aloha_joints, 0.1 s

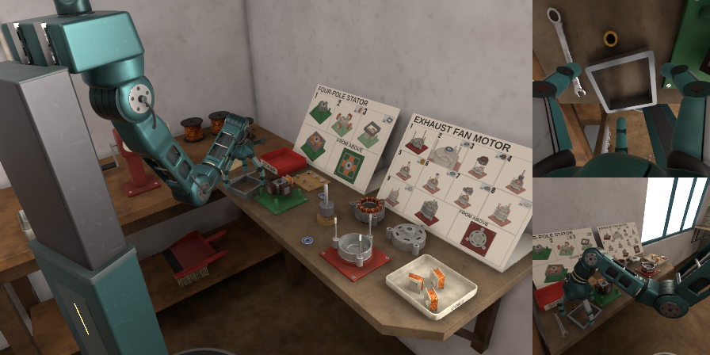R joints -4 19 99 20 -83 152, 529 73 44, 0 1 -100, -81 -59 -1, 126, tips 0 -72 152, 61 35 153, -62 36 153. Torso joints 680. Base. Camera -423 -743 732, 70 53 -49, 56 -82 -9
[-0.075, 0.333, 1.722, 0.356, -1.440, 2.653, 0.85, 0.000, -0.072, 0.152, 0.061, 0.035, 0.153, -0.062, 0.036, 0.153, 0.680, 0.000, 0.000, 0.000]

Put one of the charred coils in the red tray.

[-0.072, 0.339, 1.733, 0.357, -1.457, 2.657, 0.71, 0.000, -0.060, 0.152, 0.051, 0.029, 0.153, -0.052, 0.030, 0.153, 0.680, 0.000, 0.000, 0.000]
